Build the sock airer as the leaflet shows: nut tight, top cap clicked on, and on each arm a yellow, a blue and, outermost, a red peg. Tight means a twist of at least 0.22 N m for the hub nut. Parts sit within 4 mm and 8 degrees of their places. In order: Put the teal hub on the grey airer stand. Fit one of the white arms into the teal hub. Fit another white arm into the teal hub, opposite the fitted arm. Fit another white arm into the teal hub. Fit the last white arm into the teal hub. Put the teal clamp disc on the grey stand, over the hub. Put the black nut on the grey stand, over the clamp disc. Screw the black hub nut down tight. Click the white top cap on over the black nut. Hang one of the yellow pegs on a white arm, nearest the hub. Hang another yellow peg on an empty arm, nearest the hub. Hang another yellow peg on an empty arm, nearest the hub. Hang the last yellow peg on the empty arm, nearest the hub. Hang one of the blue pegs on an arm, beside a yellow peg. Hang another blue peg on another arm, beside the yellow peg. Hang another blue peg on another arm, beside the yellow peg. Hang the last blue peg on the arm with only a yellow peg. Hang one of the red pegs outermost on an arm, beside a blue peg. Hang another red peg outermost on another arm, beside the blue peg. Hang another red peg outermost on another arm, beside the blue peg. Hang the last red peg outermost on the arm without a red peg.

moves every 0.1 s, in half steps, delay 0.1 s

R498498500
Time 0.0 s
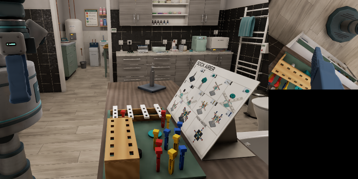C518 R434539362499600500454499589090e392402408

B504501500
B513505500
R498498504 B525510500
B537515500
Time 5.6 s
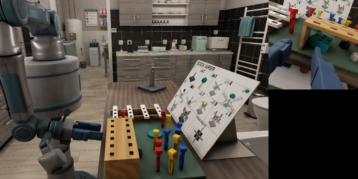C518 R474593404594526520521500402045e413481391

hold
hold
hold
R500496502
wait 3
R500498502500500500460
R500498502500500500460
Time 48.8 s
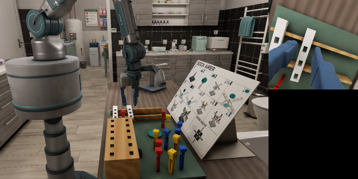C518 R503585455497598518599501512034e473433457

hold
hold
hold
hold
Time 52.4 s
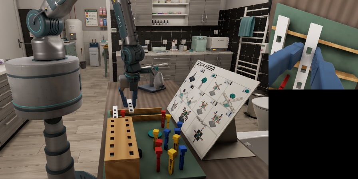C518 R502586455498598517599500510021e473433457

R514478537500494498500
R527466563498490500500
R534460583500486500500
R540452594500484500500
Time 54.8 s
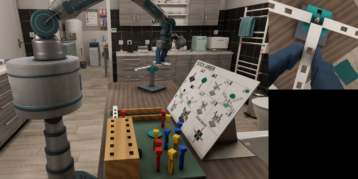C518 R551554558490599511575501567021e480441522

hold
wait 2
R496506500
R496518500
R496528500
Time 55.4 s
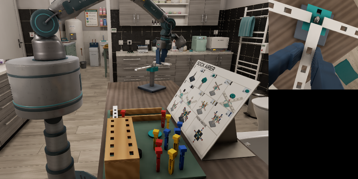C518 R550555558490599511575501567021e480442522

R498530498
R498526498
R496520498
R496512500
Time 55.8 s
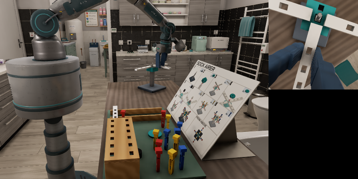C518 R550561557489599511575501567021e482446522

hold
R498500500
hold
R498500500498502498515
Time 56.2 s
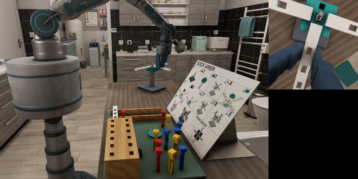C518 R550562557489599511575501567021e482446522

R498500500498502498508
hold
hold
hold
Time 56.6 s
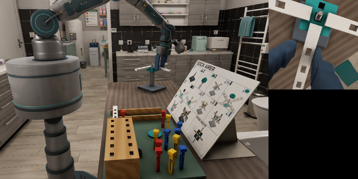C518 R550563558490599511575501566029e482446523

hold
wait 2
R498494500
R498478500
R498458502
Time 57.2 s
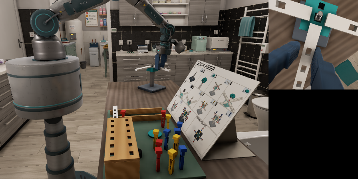C518 R551561558490599511575501566029e481445523

R496444498
R492444490
R478460467502506502500
R461484442504510502500
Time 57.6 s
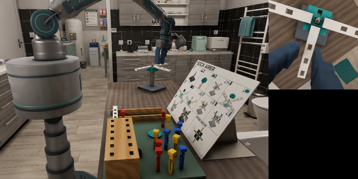C518 R549551555490599511576500565029e478438520

R446508416504514500500
R438522403504516500505
R433530397504518502500
R435532397504518502500
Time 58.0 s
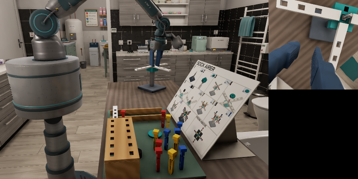C518 R537555536492598516583498556033e474427509

R435532397504516502500
R433532397504516502500
R433532399504516502500
R433532399504516504500
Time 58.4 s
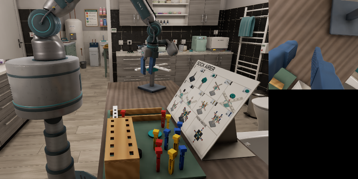C518 R524563515493598521589497545034e472422497

R435532399504518504500
R433532397504518504500
R433532399504516504500
R433532399502516502500
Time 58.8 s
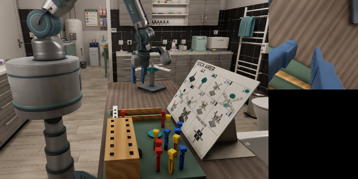C518 R511570493494596526594497534034e472422481

R433534399502516502500
R433534399504516504500
R433534399504516504500
R433532399504516504500
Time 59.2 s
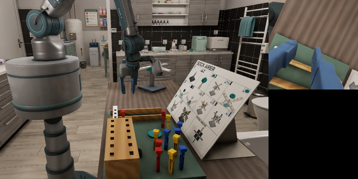C518 R498577472496595530598498522034e470426463

R436530403504516504500
R442528413504514504500
R455522432502510504500
R470514455500508504500
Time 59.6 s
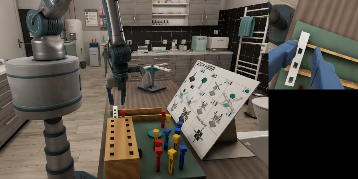C518 R486583454497594535599499512034e466431446

R485506479
R494500494
hold
hold
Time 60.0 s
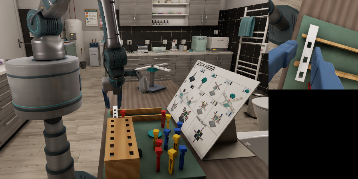C518 R485584451496594534600500510034e465432443

R498516502
R498536504500498500500
R498544504
R498538502
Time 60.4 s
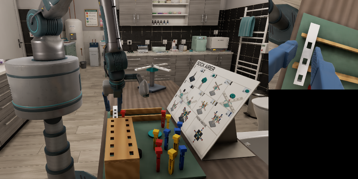C518 R485590451496594534599501511034e468437442

R496526500
R496514500
hold
hold
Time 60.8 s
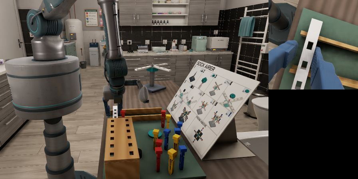C518 R485594451496594534599500511034e470441441

hold
R498498500500500500466
hold
hold
hold
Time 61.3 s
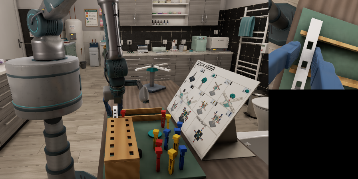C518 R485594451496594534599501511021e470441441

hold
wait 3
R498488502
R498472502
R498460502
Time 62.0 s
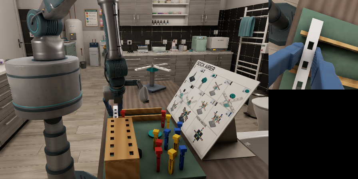C518 R485593451496594534599501511021e469439441

R496456502
R498464500
R498480500
R498494500500500500500
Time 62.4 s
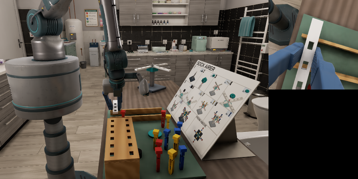C518 R485586451496594534599500511021e466433443

hold
hold
R501492516498490494500
R505484532495476488500
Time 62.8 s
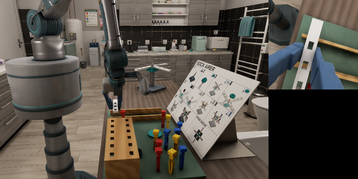C518 R485585452496594534599499513021e466433444

R512474553493460484500
R515468569493448480500
R520464579491440476500
R520462583491438476500
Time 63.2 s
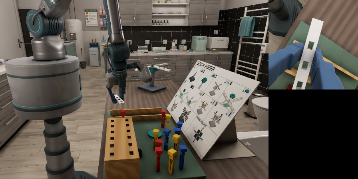C518 R489580465499596527587488547021e467425458

R520460583491436478500
R520462583491436480500
R520462583489436480500
R520462583489434480500
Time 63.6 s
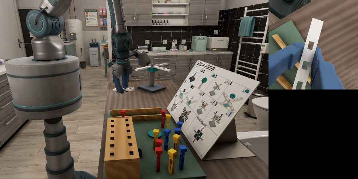C518 R493572482502598519554483582021e466417475

R520460583489434482500
R520460583487434485500
R522462583485436487500
R522462583485434489500
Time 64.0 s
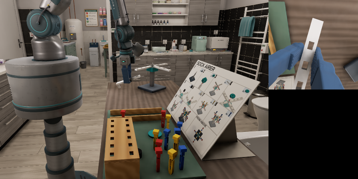C518 R498565499506599511507488599021e461411492

R520460583485434489500
R520460583486434491500
R520460583486434491500
R522464583484434493500
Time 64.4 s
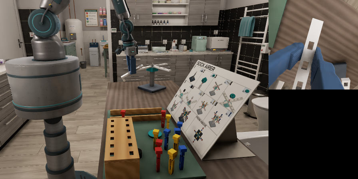C518 R502557517510599504460500592021e454408504

R522466583484434495500
R522470583482434495500
R520474581482434497500
R520478581482434499500
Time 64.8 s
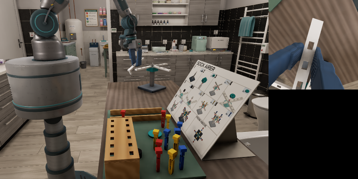C518 R507551534513599496422513561021e451407515

R520482581480434499500
R522486579480434499500
R522492579478436501500
R522494579478436503500
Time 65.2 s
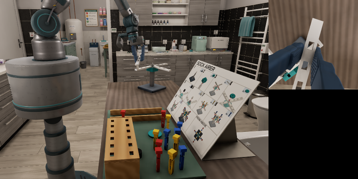C518 R512548551517598488403519516021e450411526

R522498581478436505500
R522498579478436505500
R522498579476436507500
R522500577476438507500
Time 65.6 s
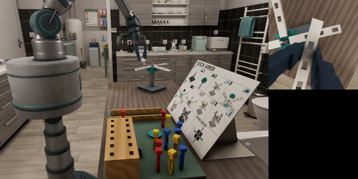C518 R517548568520596480406513467021e452419538

R519508571478442507500
R519516559480450507500
R514524539486466505500
R507530522492480502500
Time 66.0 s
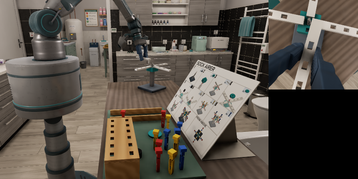C518 R521552581523594474423500436021e454429547

R502520506
hold
hold
R498498496
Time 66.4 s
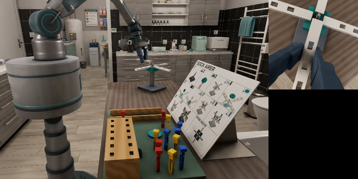C518 R521555582524594474426500433021e455431549

hold
R500500496
R500498494
hold
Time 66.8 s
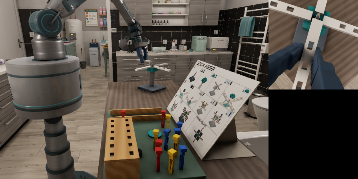C518 R521555582523594474426500433021e455431549

hold
hold
R500506496500500502500
R502516496
R502526496
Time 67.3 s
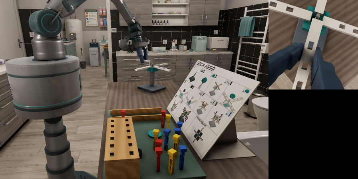C518 R521556581523594474426499433021e456432549

R500530498
R498526498500500500500
R498520498
hold
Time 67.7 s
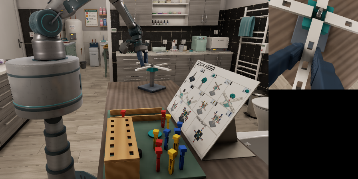C518 R522562581523594473426499433021e457436551

R500502496
hold
hold
R498500496500500502514
R498500496500500502508
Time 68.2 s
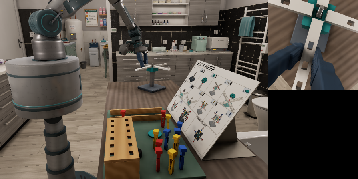C518 R522563581523593473426499433021e458436551

hold
hold
hold
hold
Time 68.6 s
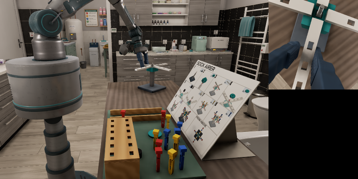C518 R522563581522594473426498433029e458436551

R500488498
R498470496
R498446494
R498426494
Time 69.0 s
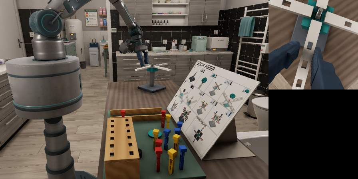C518 R522558581522594473426498433029e456433549

R501428478502506502500
R506448450502512504500
R508472416502520506500
R511490391504526508500
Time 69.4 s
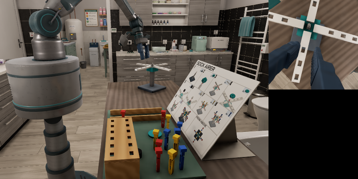C518 R523547572518594473421498439029e455425542

R508498377504532510536
R504502374502534510500
R499500388502530508500
R496500410502524506500
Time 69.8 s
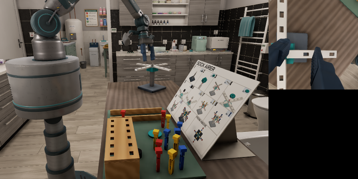C518 R524548547506596473409494458065e460420529

R497500434502518504500
R496500452500514502500
R496500450500514502500
R495502428502520504500
